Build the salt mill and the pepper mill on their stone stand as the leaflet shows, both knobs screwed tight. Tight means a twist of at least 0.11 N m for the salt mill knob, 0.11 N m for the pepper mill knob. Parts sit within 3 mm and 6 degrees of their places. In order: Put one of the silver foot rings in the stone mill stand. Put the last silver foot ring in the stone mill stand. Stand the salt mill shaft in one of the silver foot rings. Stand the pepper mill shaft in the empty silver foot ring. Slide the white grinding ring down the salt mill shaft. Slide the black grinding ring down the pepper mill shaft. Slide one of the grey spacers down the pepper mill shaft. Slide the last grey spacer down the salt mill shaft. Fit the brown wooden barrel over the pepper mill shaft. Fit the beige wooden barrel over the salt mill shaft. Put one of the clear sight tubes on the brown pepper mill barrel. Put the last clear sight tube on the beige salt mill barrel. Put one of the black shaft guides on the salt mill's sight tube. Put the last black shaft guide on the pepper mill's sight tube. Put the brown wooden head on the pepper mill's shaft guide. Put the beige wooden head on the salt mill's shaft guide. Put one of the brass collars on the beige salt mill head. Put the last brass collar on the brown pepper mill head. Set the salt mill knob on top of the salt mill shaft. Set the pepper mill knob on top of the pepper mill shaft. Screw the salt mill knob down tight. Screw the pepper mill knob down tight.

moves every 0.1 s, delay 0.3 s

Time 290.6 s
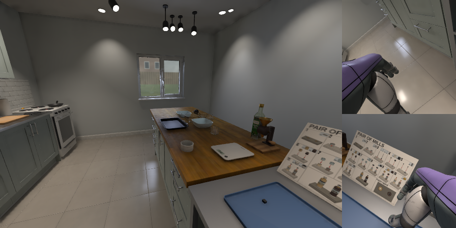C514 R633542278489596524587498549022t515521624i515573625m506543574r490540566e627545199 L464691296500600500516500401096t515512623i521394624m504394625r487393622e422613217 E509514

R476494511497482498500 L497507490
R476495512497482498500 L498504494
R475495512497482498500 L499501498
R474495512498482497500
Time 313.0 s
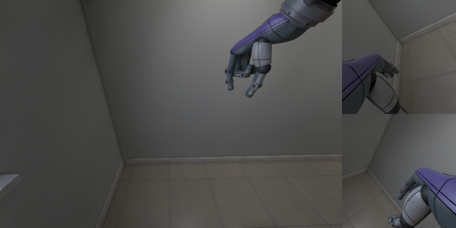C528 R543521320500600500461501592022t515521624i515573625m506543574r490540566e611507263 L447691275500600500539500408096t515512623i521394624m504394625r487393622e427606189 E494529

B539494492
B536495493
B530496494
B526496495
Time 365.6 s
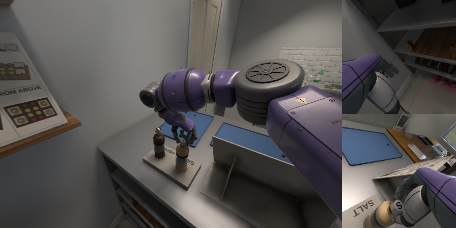C528 R514583345500600500599500488022t514528624i524565625m507566626r490543556e546519304 L446694286501600500539500408096t515512623i521394624m504394625r487393622e451612196 E494529

R500500500500442500500i500501500r500499505e538482492
R501500499500441500500t501499500r500498508
R500499499500441501500i500501500e549490487
R500500500500441501500r500499505
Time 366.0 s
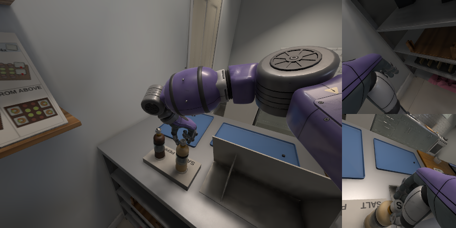C528 R514583345500600500584500554029t514525624i524568625m507570626r490542558e558512302 L446694286501600500539500408096t515512623i521394624m504394625r487393622e451612196 E494529

R501500500500441501500e552503483
R501501500499442500500r500500502
R501499500500445500500
R501500501500450501500e531510486
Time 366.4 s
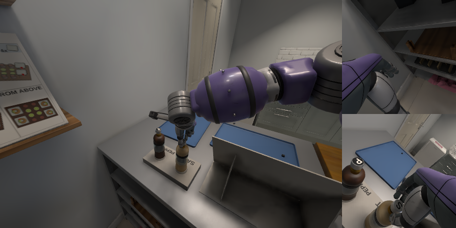C528 R514583345500600499512500599030t515524624i524569625m507570626r490540565e579511297 L446694286501600500539500408096t515512623i521394624m504394625r487393622e451612197 E494529

R501500501500456502500
R501500502500461501500
R500500502499464501500
R500500502499464501500e506533505
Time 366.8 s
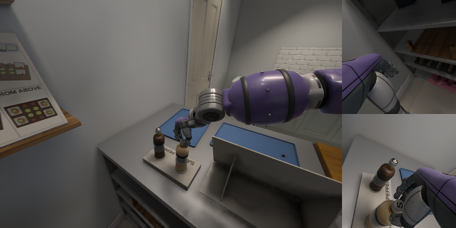C528 R514583345502600500447501585030t515524624i524569625m507570626r490540566e590514292 L446694286501600500539500408096t515512623i521394624m504394625r487393622e451612197 E494529

R501500502500461501500e502541508
R502501501500458500500
R500500500500454500500
R499501500500450500500
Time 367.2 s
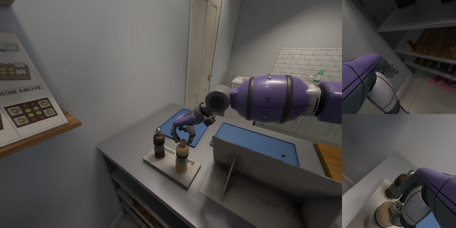C528 R514583345501600500410501544030t515524624i524569625m507570626r490540566e595522291 L446694286501600500539500408096t515512623i521394624m504394625r487393622e451612196 E494529

R499501501500448500500e457510522
R500501501500446499500
R499500500500444499500e439499520
R499501500500445499500
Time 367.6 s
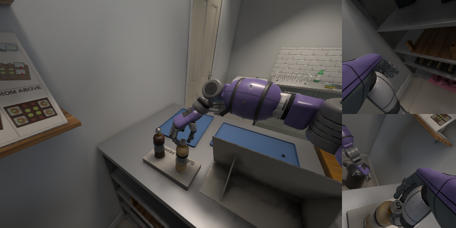C528 R514583345500600500403500476030t515524624i524569625m507570626r490540566e587534298 L446694286500600500539500408096t515512623i521394624m504394625r487393622e451612196 E494529

R500500501501452498500
R500499500500464498500
R500499500500479498500e471495500
R501500500501491498500
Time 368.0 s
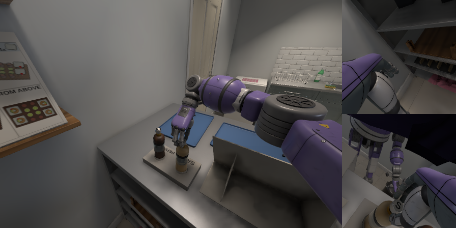C528 R514583345498600500449499414030t515524624i524569625m507570626r490540566e564535306 L446694286500600500539500408096t515512623i521394624m504394625r487393622e451612196 E494529

hold
hold
R500500500500500499500
hold
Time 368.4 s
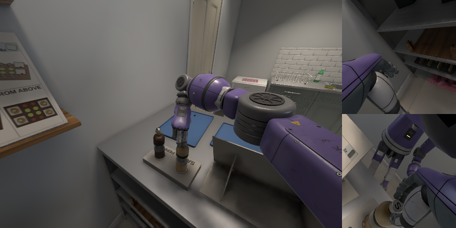C528 R514583345499600500475500403030t515524624i524569625m507570626r490540566e550534307 L446694286501600500539500408096t515512623i521394624m504394625r487393622e451612196 E494529

Rt500503501i500497501m500495500
Rt500508501i500492501m500494500
Rt500504500i500496500m500494500
Rt500506500i499494500m500494500
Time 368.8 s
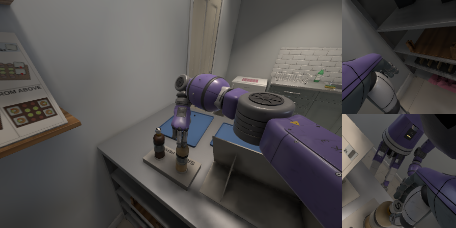C528 R514583345500600500475500403029t515525624i524569625m507569626r490540566e550534307 L446694286501600500539500408096t515512623i521394624m504394625r487393622e451612196 E494529

R500500500500501500500t500504499i499497499m500497499
Rt501511497i499495499m499496498r500500498
R500501500500503500500t501516495i499494498m499494497r500500497
R500500500500508500500i499494498
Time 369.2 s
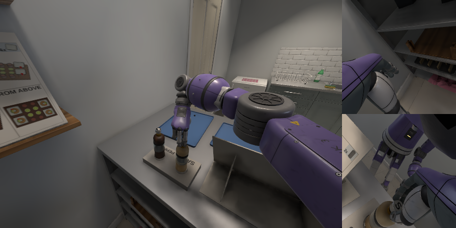C528 R514583345500600500475500403020t515528625i524563626m507564626r490540566e550534307 L446694286501600500539500408096t515512623i521394624m504394625r487393622e451612196 E494529

R500500500500518500500t501515496i499492498m500492497r500500497
R501500501500534500500r500500497
R501500501500547500500e556499491
R501500500501553501500t503515496r500500497
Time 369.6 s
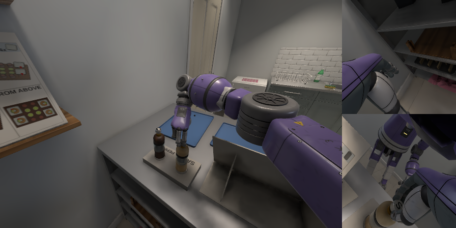C528 R514583345500600500461500408017t514531624i524563626m506564626r490540563e555534307 L446694286501600500539500408096t515512623i521394624m504394625r487393622e451612196 E494529

R501500500501557501500
R500500500500555501500e554492477
R500500500500553501500r500501498
R500500500500550501500
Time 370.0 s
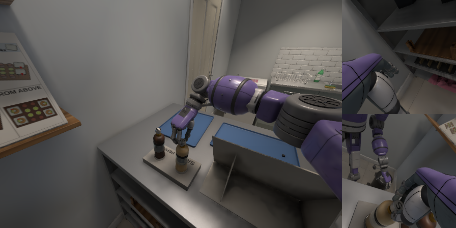C528 R514583345501600501414502449017t514530625i524562626m506564625r490540560e573534303 L446694286501600500539500408096t515512623i521394624m504394625r487393622e451612196 E494529

R500500500501546501500e522476483
R500500499501542501500r500501498e511468487
R500500499500538501500
R500500500500537501500e496473495
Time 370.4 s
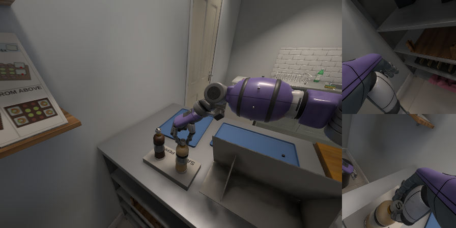C528 R514583345502600500405502532017t514530625i524562626m506564625r490541557e593526293 L446694286501600500539500408096t515512623i521394624m504394625r487393622e451612197 E494529

R500500500500537500500e489472498
R500500500500539500500
R499501500500543500500
R499501501500550500500e472489512
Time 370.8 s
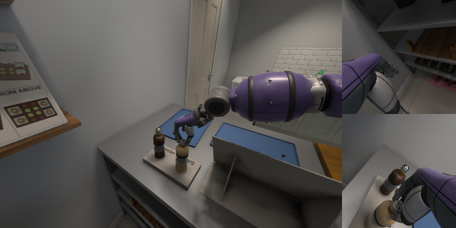C528 R514583345501600499436501577017t514530625i524562626m506564625r490542556e592514290 L446694286501600500539500408096t515512623i521394624m504394625r487393622e451612196 E494529

R500500501500555500500
R500500500500557499500e452492517
R499500500500559499500e447494516
R499501500500559499500t504515495i498492497r499501500
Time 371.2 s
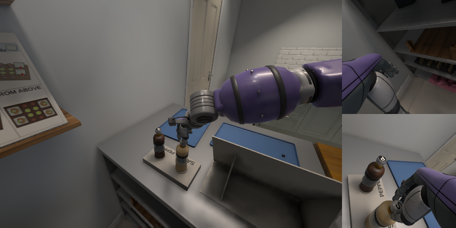C528 R514583345499600499502501600017t514530625i524562626m506564625r490542556e581509295 L446694286501600500539500408096t515512623i521394624m504394625r487393622e451612196 E494529

R500501500499559499500e449508513
R500500499499558499500
R499500499499560499500
R499500499499555500500e464519507
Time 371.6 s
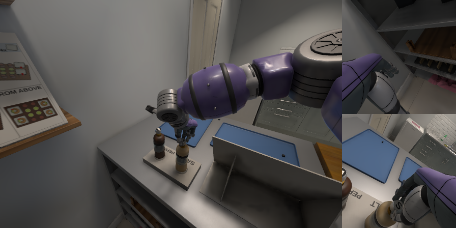C528 R515583346499600500577501564017t515530624i524562625m506563625r489543556e560509301 L446694286501600500539500408096t515512623i521394624m504394625r487393622e451612196 E494529

R499500498499538500500
R499500498500522500500
R500500499500509500500
hold
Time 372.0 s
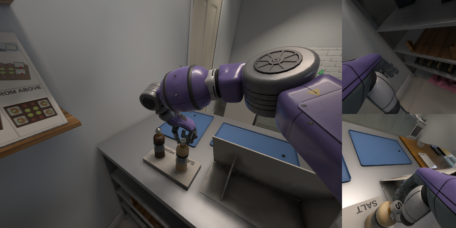C528 R514583345500600500600500493017t515530624i524562625m506563625r489543556e546516303 L446694286501600500539500408096t515512623i521394624m504394625r487393622e451612196 E494529

Rt502514496i499493498
Rt501511497i499494498m500495498
Rt501507498i499496499m500497499
Rt500502500i500499500m500499500
Rt500499500i500501500m500501500
Rt500499500i500501500m500501500
R499500500500497500500t500499500i500502500m500502500
R499500500500491500500t500498500i500503500m500503500
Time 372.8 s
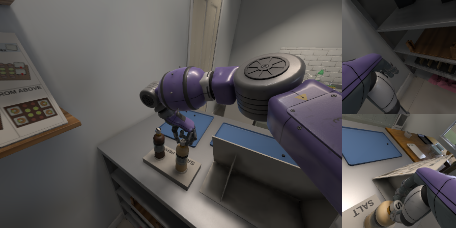C528 R514583345500600500599500485020t515528625i524563626m506564626r489543556e545517304 L446694286501600500539500408096t515512623i521394624m504394625r487393622e451612196 E494529

R500500500500480500500t500495500i500506500m500506500r500499502
R500500500500462500500t500496500m500504500r501498506e520484496
R500500500500448500500r501497507
R501500499500442500500r501498506e538481491
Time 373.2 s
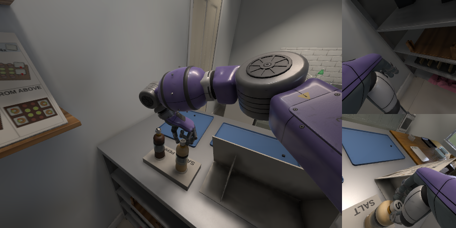C528 R514583345500600500600500495024t515527625i524565626m506566626r489543556e546516304 L446694286501600500539500408096t515512623i521394624m504394625r487393622e451612196 E494529

R500499499500442500500r500499505
R500499499500442500500
R500501500500441500500e552498486
R501500500500442501500
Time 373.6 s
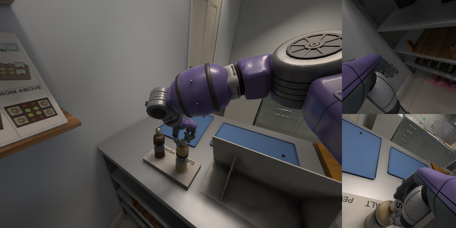C528 R514583346500600500568500573031t515524625i524570626m506570626r490540564e562508300 L446694287501600500539500408096t515512623i521394624m504394625r487393622e451612197 E494529

R501500500499444501500e548508483
R501500500500447501500
R501500501500452501500
R501500501500459501500
